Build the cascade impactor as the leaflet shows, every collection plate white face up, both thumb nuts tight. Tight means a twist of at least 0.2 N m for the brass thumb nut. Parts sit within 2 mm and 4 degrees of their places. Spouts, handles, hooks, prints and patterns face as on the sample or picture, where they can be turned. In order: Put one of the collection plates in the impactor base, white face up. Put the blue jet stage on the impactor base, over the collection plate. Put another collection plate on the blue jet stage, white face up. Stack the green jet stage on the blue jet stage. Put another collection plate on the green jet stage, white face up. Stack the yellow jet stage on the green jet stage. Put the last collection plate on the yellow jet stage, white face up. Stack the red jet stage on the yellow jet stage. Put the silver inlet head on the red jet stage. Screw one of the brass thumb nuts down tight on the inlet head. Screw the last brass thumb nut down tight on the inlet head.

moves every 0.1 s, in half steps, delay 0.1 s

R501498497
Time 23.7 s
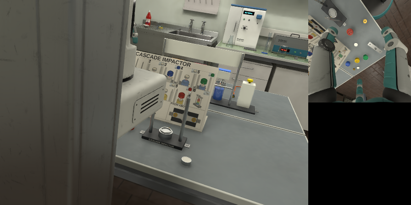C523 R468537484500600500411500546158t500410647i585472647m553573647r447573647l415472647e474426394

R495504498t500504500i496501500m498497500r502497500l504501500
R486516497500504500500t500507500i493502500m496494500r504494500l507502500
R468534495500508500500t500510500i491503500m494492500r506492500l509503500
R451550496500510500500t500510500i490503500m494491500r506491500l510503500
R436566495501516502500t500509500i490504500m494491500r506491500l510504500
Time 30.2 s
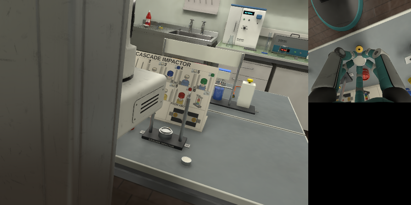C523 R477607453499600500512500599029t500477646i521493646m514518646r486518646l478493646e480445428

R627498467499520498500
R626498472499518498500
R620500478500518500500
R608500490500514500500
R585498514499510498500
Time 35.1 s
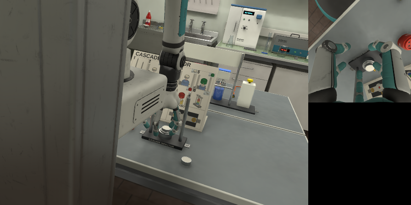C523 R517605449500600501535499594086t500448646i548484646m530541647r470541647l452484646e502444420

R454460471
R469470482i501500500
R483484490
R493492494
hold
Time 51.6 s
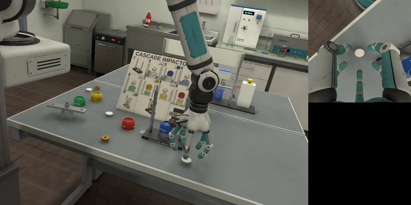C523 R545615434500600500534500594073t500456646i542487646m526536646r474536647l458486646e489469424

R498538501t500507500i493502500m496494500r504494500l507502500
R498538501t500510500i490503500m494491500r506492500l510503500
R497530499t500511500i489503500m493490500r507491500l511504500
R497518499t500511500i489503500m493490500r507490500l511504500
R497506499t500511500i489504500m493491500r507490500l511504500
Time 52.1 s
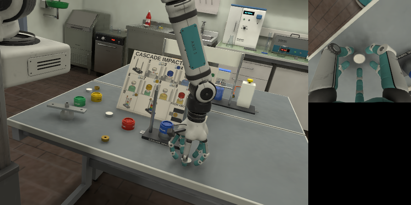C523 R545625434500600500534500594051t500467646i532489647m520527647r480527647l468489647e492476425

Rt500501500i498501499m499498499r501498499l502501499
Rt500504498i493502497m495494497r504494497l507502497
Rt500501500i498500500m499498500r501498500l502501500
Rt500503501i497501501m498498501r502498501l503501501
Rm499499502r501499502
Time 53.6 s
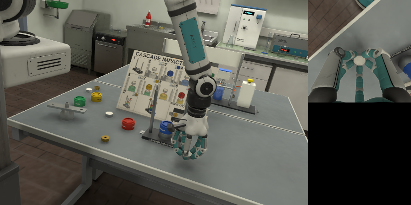C523 R543616434500600500534500594029t500476646i522493645m513518645r487518645l478493645e488467424

R429436522i487504494
R414444527
R412452533
R427462537
R450472541
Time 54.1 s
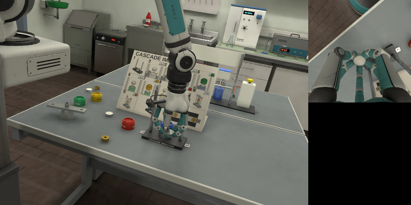C523 R523602442501600500534500594029t500476646i522493646m513518645r487518645l478493645e475450429

R480484553
R503492563
R518496568
R521498565
R522498560
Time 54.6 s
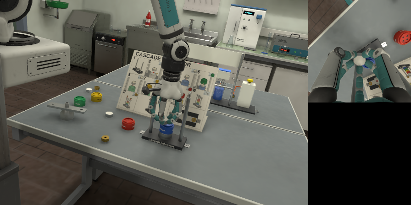C523 R523600459500600500534500594029t500476646i522493646m513518645r487518645l478493645e473451437

R520498557
R515498544
R509498529
R503498512
hold
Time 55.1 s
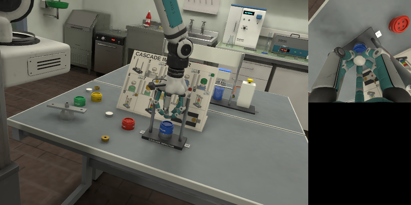C523 R527600469500600500534500594029t500476646i522493646m513518645r487518645l478493645e473455442

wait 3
R499498498
hold
Rt500509496i487503493m493491495r507491495l513504494
hold
hold
R500508500
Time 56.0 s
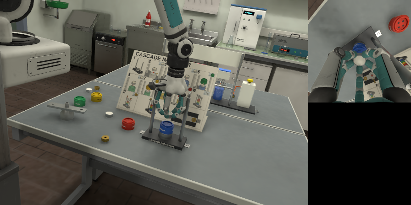C523 R527600469500600500534500594029t500476646i522493645m513518645r487518645l478493646e473455442

R501518502
R501524502
R501524502
R500520500
R499516498
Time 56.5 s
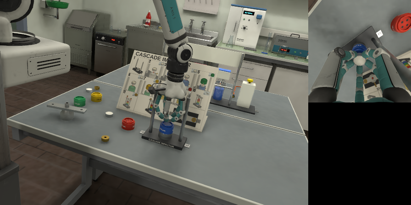C523 R528605470500600500534500594029t500477646i522493645m513518645r487518645l478493646e476459443

R499512498
R497510499
hold
hold
hold
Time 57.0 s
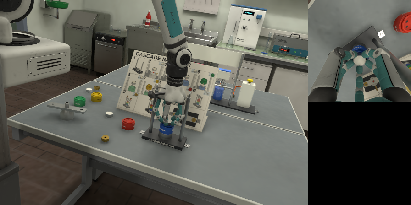C523 R527608470500600500534500594029t500477646i522493645m513518645r487518645l478493646e477460444

R499498498500502500500t500506497i490502495m495493496r505493496l510503495
Rt500502499i497501499m498497499r502498499l503501499
R500500500500502500500t500499500i501500500m500501500r500501500l499500500
Rm500501500
Rt500499500m501501500r499501500l499500500
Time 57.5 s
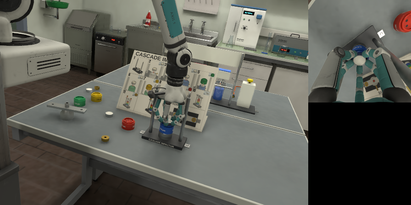C523 R528608470500600500535500594032t500475646i523492646m513519645r486519646l477493646e477461444

Ri501500500m501501500
Rt500497500i503499500m502503501r498502500l498499500
Rt500495500i506498500m505506501r496505500l494498500
R497490497t500497500i503499500m504505501r498503500l496499500
R499476496t500495500i505498500m504506500r496505500l494498500
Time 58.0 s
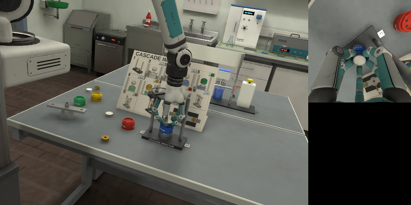C523 R528608470500600500535500594041t500470646i528491646m517523646r483523646l473491646e477460444

R494468485t500493500i507497500m505506500r495507500l493497500
R486472469t500489501i511496501m506508501r493509501l490496501
R479480446t500488501i512496501m507510501r493511501l488496501
R472488423t500488500i512496500m507510500r493511500l488496500
R466494414t500488500i512496500m507510500r493510500l488496500
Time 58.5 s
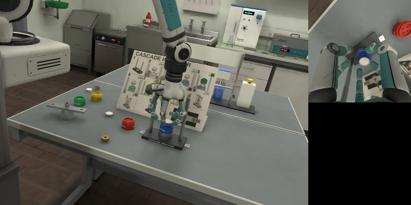C523 R524602459500600500535500594069t500457647i540487646m525534647r475534647l460487647e474453437

R464498420500502500500t500489500i511497500m507510500r493509500l489497500
R456498442t500493500m505507500
R440498474498504501500r497504500
R420500506498506501500l498499500
R402500530500508500500
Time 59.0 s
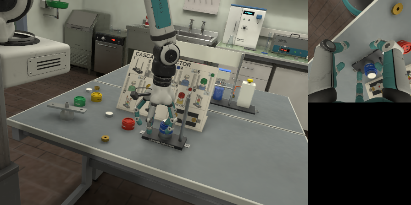C523 R510602448500600500538500593091t500446647i550484646m531543647r469543647l449484647e470447432

R392500547500508500500
R390500560500510500500
R395500571501512502500
R400502578501512502500
R406502584501512502500
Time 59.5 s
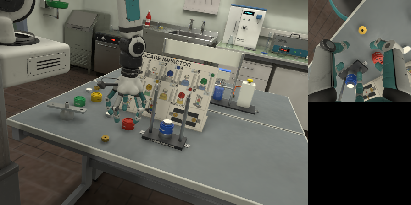C523 R482603464500600500547500588091t500446647i551484646m532544647r468543646l449483647e457443446

R410504587501512502500
R414504592503512501500
R417506595503512501500
R420508596501512502500
R420512596501512502500
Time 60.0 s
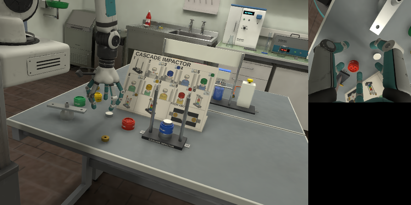C523 R458604489500600499556500583091t500446647i551484646m532544647r468543646l449483647e442445462

R420514596503510501500
R422518597503510501500
R424520597501510502500
R427522593501510502500
R433520582501508502500
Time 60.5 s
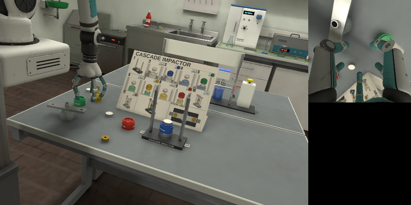C523 R439609512500600499563500577091t500446647i551484646m532544647r468543646l449483647e431451474

R447516566503506501500
R461512550
R474508532501502502500
R486504518
hold
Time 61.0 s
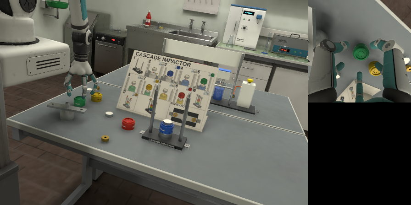C523 R428613527500600500567501574091t500446647i551484646m532544647r468543646l449483647e422459482

R500498500502500499500
hold
hold
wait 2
R503498497
hold
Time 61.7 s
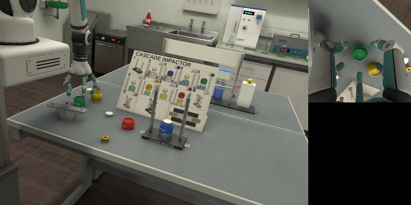C523 R428613527500600500567500574091t500446647i551484646m532544647r468543646l449483647e422459482

hold
hold
R502514499t500504500i497501500m498497500r502497500l503501500
R504530499t500507500i493502500m496494500r504494500l507502500
R504540499t500510500i490503500m494492500r506492500l510503500
R501540497t500511500i489503500m493491500r507491500l511504500
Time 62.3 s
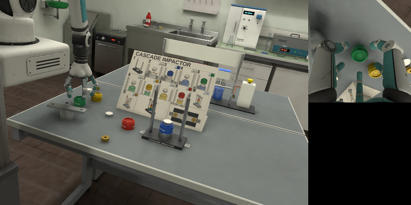C523 R428617528500600500567500574083t500451647i547485647m529540647r471540647l453484647e422463485

R501530497t500512500i489504500m493490500r507490500l512504500
R501516497t500512500i489504500m493490500r507490500l512504500
R501506497t500504499i495502499m497495499r503496499l506502499
Rt500515494i480506492m488483492r512483492l520507491
Rt500522490i471509485m482475485r518476485l529510484
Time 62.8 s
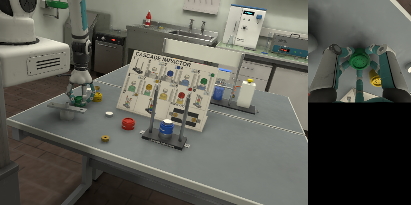C523 R428624528500600500567500574054t500465646i533489646m521528646r479528646l467489647e423467487

Rt500524489i469510483m481473483r519474484l531510483
Rt500524488i467511481m480472481r520473482l533510481
Ri468511482r519474483l532510482
Rt500523489m481473483r518475484l530510483
Rt500522489i469511483m481474483
Rt500521490i470510484m482474484r517476485l529509484
hold
R501496497t500520491i471510485m483475485r517477486l528508486
R501482497i472510485
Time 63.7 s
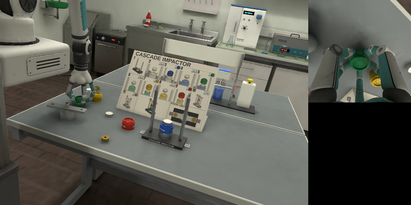C523 R428623528500600500567500574048t500469645i531490645m519527645r481526645l470490645e423467487

R502464495l527508486
R509448486500498500500i473510486m484476486r516478487
R521440472
R544444448500494500500t500519492m485477487r516479488l526508487
R563456426500492500500i474509487l525508487
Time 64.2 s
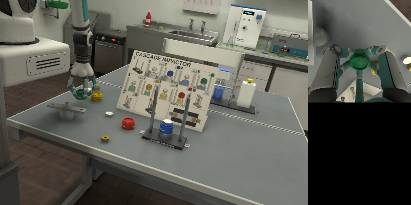C523 R433611522500600500565500576048t500469645i531490645m519527645r481526645l470490645e425456479

R576468410500492500500t500518492r515479488
R582474403500490500500i475509488m486478488r515480489l524507488
R583480401498488501500t500517493i476509489m486479489r514481490l523507489
R583482401497488499500t500516493i477509489m487480489
R585484400499488498500m487480490r513482490l522507490
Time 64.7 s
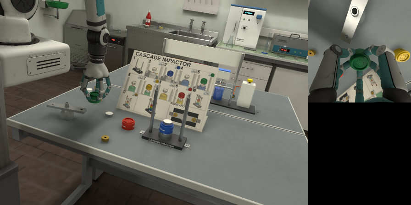C523 R454605497499600500557500582048t500468646i531490646m519527645r481526645l470490645e439446465

R587484399500488500500t500515493i478508489l521506490
R588486401500488500500i479508490m488481490r512483491
R589486405499488498500t500515494l520506491
R592488406499488498500t500514494
R594488407497488499500m488481491
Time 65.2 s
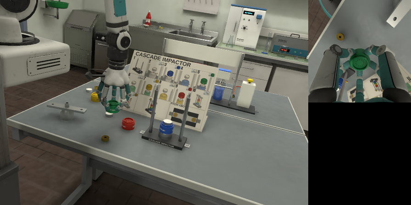C523 R478601471499600501548500588048t500468646i531490646m519527646r481526645l470490646e454442448

R598488410497488499500i480508490r512484491
R601488417499488498500
R606488424499488498500
R607490432497490499500i480508491m489482491r512484492l519506492
R601490452497492499500
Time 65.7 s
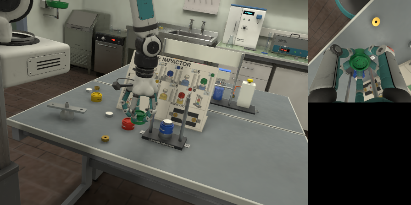C523 R505598450499600500538500592048t500468646i531490646m519527646r481526645l470490646e465443433

R589492474499494498500
R566494504499494498500
R547496533t500513495i481508491r511485492l518505492
R535496557
R530498570m490483491
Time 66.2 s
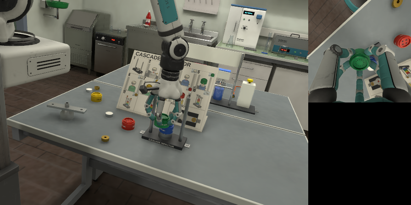C523 R522597453500600500534500594048t500468646i531490646m519527646r481526645l470490646e471448433

R524498572
R521498565
R516498547
R510498531
R504498516
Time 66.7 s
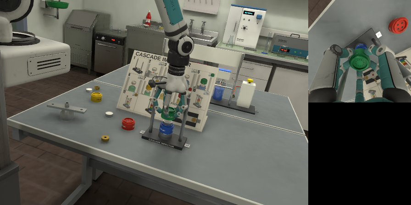C523 R527597468500600500535501594048t500468646i531490646m519527646r481526645l470490646e472453441

hold
hold
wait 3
R497498497
hold
hold
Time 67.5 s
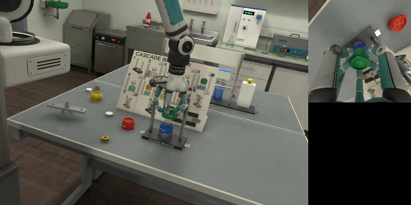C523 R527597469500600500535500594048t500468646i531490646m519527646r481526645l470490646e472453441

hold
R499508503
R500520504500498500500
R499528503
R500528500
R499524498i482508492m491483492
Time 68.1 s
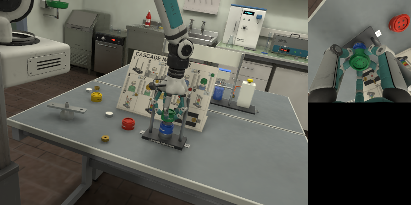C523 R527602470500600500534500594048t500468646i531490646m519527646r481526645l470490646e475457443

R499518498
R497512499
R497508499
hold
hold
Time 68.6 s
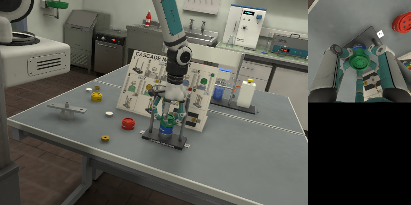C523 R527607470500600500534500594048t500468646i531490646m519527646r481526645l470490646e476459444

hold
R499498498t500507498i491504497m495491497r506493497l509503497
R500498500500498500500t500501500i499500500m500499500r500499500l501500500
Rt500499500i501500500m500501500r500501500l499500500
R497500499
Rt500499499m500500499r500500499l499500499
Ri501500500m501500500r499501500
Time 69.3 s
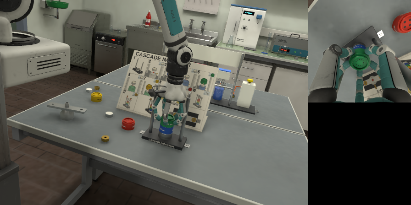C523 R528607470500600500533500594053t500466646i533489646m520529646r480528646l468490646e476460444

Rt500495500i505499500m503504500r497504500l495498500
Rt500492500i508497500m505507500r495507500l492497500
R499490498t500496500i504498500m503504500r497504500l496498500
R499474498t500495500i505498500m503504500r497504500l495498500
R494462491t500496501i504499501m502503501r497503501l495499501
R489458478r498503501
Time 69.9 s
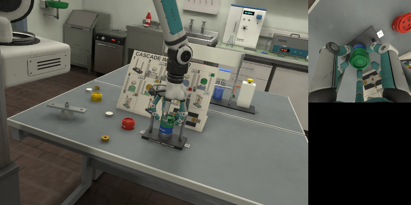C523 R528603470500600500533500594067t500459646i540487646m525534646r476533646l461487646e475456442

R482466455i502499500
R472480429t500499500m501501500
R466492414t500499500
R464496415
R457500433500500500500
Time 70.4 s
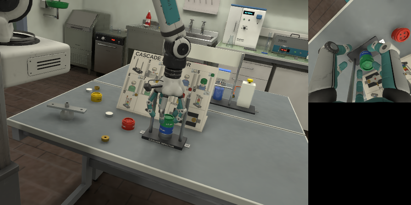C523 R521598454500600500533500594073t500455647i542486646m526536647r474536647l458487647e471448433

R442504461
R421510495
R400514524
R392516549
R394518570
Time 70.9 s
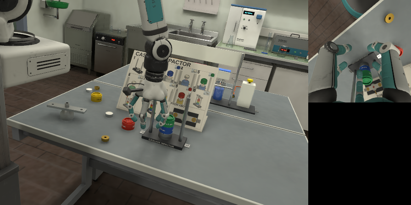C523 R501600450500600500533500594073t500455647i542486646m526536647r474536647l458487647e464444436

R404520585
R415522596
R427524604
R436526611
R446528614
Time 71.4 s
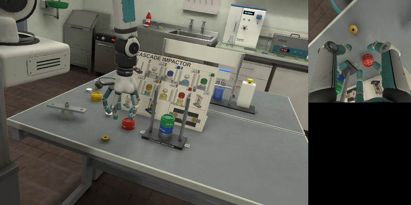C523 R478606475501600499533500594073t500455647i542486646m526536647r474536647l458487647e455448456

R452528613
R460526602
R469522585
R478516565
R485510544
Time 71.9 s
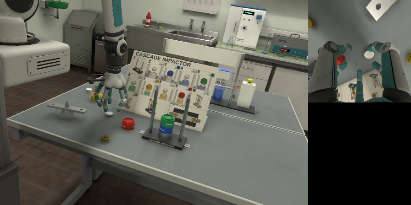C523 R467614502500600499533500594073t500455647i542486646m526536647r474536647l458487647e448456471

R492506523
R498500507
hold
R502498499
hold
